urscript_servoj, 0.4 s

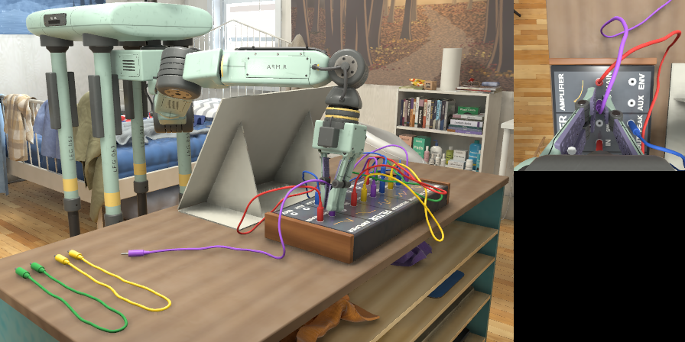R joints 42 112 -100 67 102 -94 112, 845 -147 81, 1 -21 -98, -100 1 -2, 10. Torso joints 600. Base. Camera 1338 -927 368, -64 73 -24, 76 65 0
servoj([0.7383, 1.9495, -1.7478, 1.1616, 1.7831, -1.6384, 1.9629])
rq_move(233)
set_torso([0.600])
set_base([0.000, 0.000, 0.0000])

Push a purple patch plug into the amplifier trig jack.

servoj([0.7442, 1.9439, -1.7463, 1.1747, 1.7782, -1.6343, 1.9706])
rq_move(192)
set_base([0.000, 0.000, -0.0005])
